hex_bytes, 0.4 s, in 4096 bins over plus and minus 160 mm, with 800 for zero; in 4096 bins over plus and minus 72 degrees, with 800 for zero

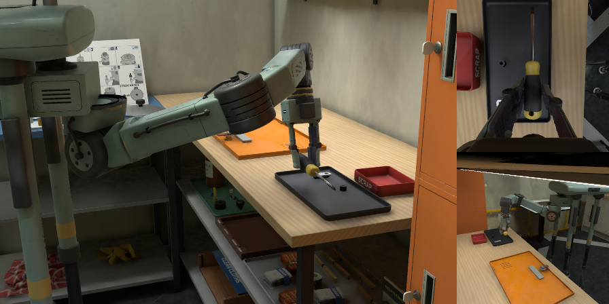R 177 409 1288, 7 97 -24, -96 0 -29, 32. Base. Camera 482, -1 29 96, 100 2 0

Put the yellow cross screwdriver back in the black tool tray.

7F67FF84C800800800FCE800800800
